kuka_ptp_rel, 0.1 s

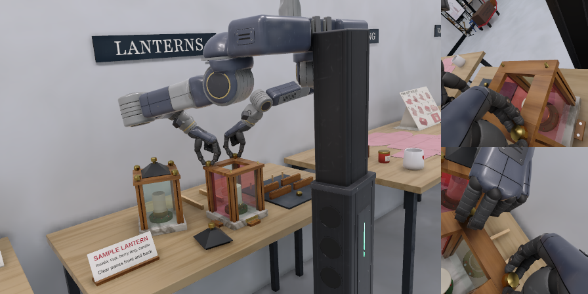R joints 63 76 -112 126 33 -59 62, 398 -150 225, 0 1 -100, 95 30 0, 16, tips 14 31 124, 24 62 126, 5 63 124, -11 43 56, -22 42 51. L joints 14 78 -94 68 118 -79 -90, 422 -21 225, 0 -1 -100, 76 65 0, 17, tips 16 -31 123, 24 -63 125, 6 -62 125, -10 -43 56, -22 -42 51. Torso joints 694. Base. Camera -525 885 591, 68 -70 -23, -73 -68 -8

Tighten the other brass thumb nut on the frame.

R: PTP_REL {A1 -4.69, A2 -4.28, A3 1.87, A4 -0.72, A5 -3.44, A6 -11.49, A7 9.87}
R: GRIP(1.9)
L: PTP_REL {A1 -4.29, A2 0.78, A3 -1.04, A4 -4.63, A5 0.41, A6 -5.47, A7 -8.68}
L: GRIP(1.7)
